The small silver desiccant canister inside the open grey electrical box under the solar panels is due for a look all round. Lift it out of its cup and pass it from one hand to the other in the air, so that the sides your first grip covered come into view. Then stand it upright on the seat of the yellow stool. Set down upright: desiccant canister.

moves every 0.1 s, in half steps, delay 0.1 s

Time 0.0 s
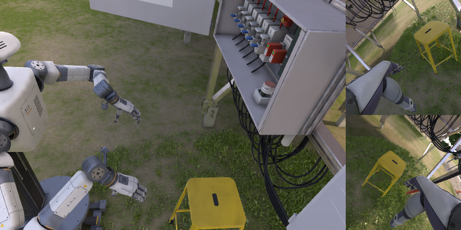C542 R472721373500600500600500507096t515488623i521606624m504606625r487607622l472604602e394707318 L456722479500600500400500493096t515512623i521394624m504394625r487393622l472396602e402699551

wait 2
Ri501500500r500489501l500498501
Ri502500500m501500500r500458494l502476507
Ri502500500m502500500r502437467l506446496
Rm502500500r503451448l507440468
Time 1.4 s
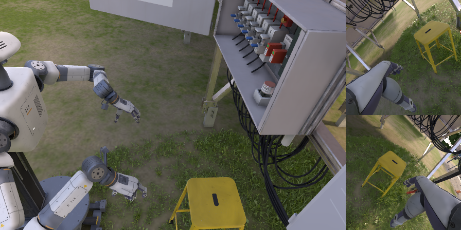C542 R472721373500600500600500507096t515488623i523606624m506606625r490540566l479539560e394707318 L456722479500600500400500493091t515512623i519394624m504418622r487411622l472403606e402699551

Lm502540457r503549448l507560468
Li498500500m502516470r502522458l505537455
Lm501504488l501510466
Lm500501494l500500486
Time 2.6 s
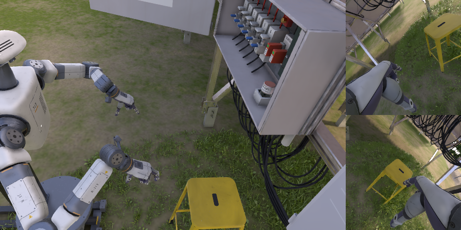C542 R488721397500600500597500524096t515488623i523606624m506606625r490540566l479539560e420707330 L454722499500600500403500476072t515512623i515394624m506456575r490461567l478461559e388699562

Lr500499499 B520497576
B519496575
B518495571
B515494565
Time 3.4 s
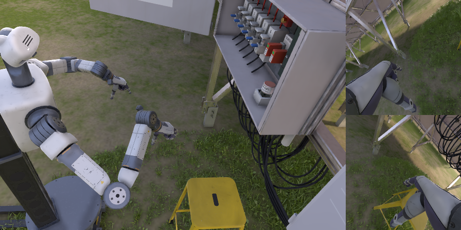C542 R505721452500600500583500556096t515488623i523606624m506606625r490540566l479539560e465707365 L439722536500600500417500444072t515512623i515394624m506456575r490460566l478461559e355699571

hold
hold
hold
hold
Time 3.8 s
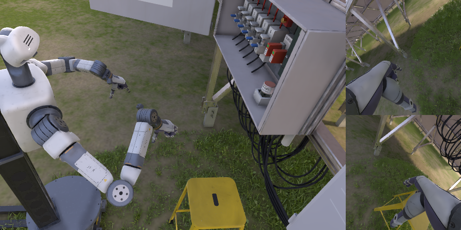C542 R505721452500600500583500556096t515488623i523606624m506606625r490540566l479539560e465707366 L438722536500600500417500444072t515512623i515394624m506456575r490460566l478461559e355699571

hold
R508484491506506498500t500509501i500488501m500491500
R516464482515514496500t500512501i500485501m500488500
R523446471521522494500t500514501i500487500m500488500
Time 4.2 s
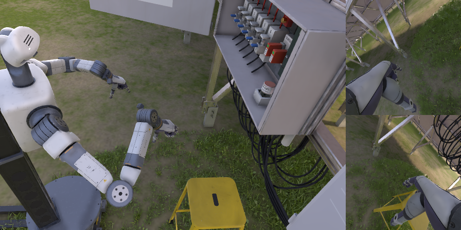C542 R507717451502600504585496552085t515496624i523594626m506598625r490540566l479539560e465706364 L438722536500600500417500444072t515512623i515394624m506456575r490460566l478461559e355699571

R529436466523526494500t500512500i501496500m500488500
R531432465525528493500t500505500i501495500m500495500
R531432465526528491500t500505500i500496500m500495500
R532432463526528491500t500505500i500498500m500498500
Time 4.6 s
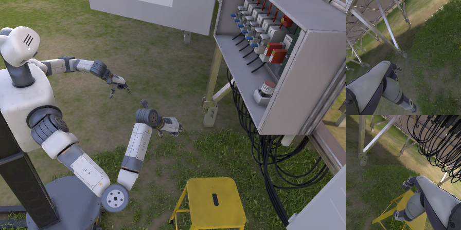C542 R514703444510597521593484533067t515506624i524587625m506589625r490540566l479539560e463703358 L438722536500600500417500444072t515512623i515394624m506456575r490460566l478461559e355699571

R532432463526528491500t501515499i499494500m500493499r500501498l500500498
R532430463528528493500t500504500i500497500m500497500r500501500l500500499
R530432468528528493500t500496500i500501500m501500500
R532432466526528491500i500503500m500502500r500500501l501500501
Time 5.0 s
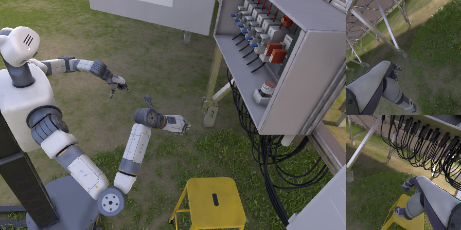C542 R521689438520591537596474510056t515513624i524584625m506584625r490541566l478539559e462701355 L438722536500600500417500444072t515512623i515394624m506456575r490460566l478461559e355699571

R532432466526528491500
R532434466526528491500
R532432466526530491500
R532432466525530493500
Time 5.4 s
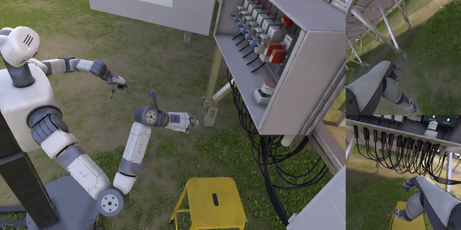C542 R528674431534581548594469485062t515508624i523586625m506585625r490540566l479539560e463701356 L438722536500600500417500444072t515512623i515394624m506456575r490460566l478461559e355699571

R533432468526528491500
R533436471526528491500
R533436471526528491500
R533434471526528491500
